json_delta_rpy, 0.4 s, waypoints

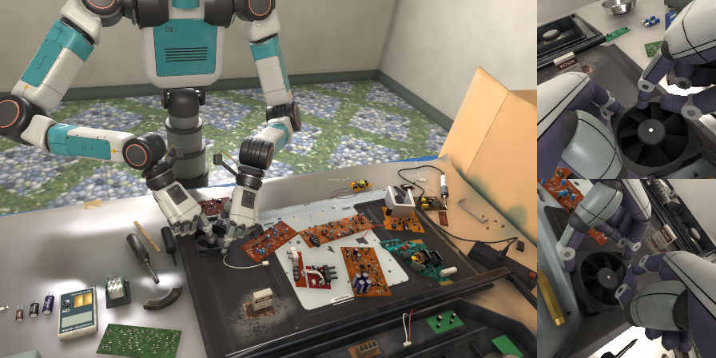R 480 -86 688, 0 0 -100, 83 55 0, 0, tips 33 78 94, 29 110 115, 5 29 74, -9 26 68, -19 28 64. L 503 -8 673, -6 -41 -91, -99 15 0, 46, tips 15 -1 122, 15 -92 122, 7 -32 70, -8 -28 65, -17 -31 57. Camera 1123 -197 1355, -72 34 -61, 36 93 10

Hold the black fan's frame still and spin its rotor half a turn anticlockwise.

{"right": {"position": {"x": 0.8, "y": 1.7, "z": -0.6}, "rotation": {"roll": 0.0, "pitch": 0.0, "yaw": 0.2}, "thumb": {"thumb_x": 0.0, "thumb_y": 0.6, "thumb_z": 0.5}, "index": {"index_x": 0.1, "index_y": 0.5, "index_z": 0.2}, "middle": {"middle_x": -0.1, "middle_y": -0.2, "middle_z": 0.3}, "ring": {"ring_x": -0.1, "ring_y": 0.3, "ring_z": 0.2}, "little": {"little_x": 0.8, "little_y": 0.3, "little_z": 0.5}}, "left": {"position": {"x": 0.2, "y": 1.6, "z": -1.1}, "rotation": {"roll": 0.0, "pitch": 0.1, "yaw": 0.2}, "grip": 0.33, "thumb": {"thumb_x": 0.4, "thumb_y": -21.1, "thumb_z": -0.9}, "index": {"index_x": 1.0, "index_y": 15.1, "index_z": 1.0}, "middle": {"middle_x": 0.0, "middle_y": -0.5, "middle_z": -0.5}, "ring": {"ring_x": 0.0, "ring_y": -1.0, "ring_z": -2.0}, "little": {"little_x": 0.5, "little_y": 0.4, "little_z": 1.2}}}
